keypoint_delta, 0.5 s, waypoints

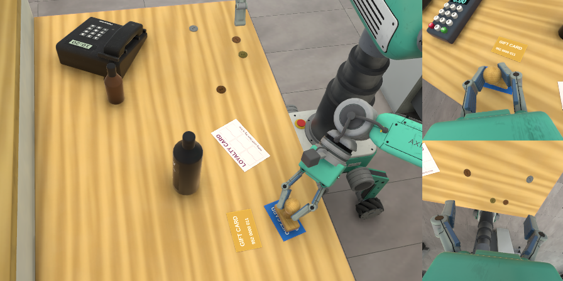R 100 659 825, 0 100 0, -21 0 98, 116. L 218 784 372, -50 67 -55, -74 0 67, 23. Camera 840, 6 83 56, 100 -8 0

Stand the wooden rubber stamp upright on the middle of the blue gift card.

R500500500500500500500500500 L500500501465500530534500468
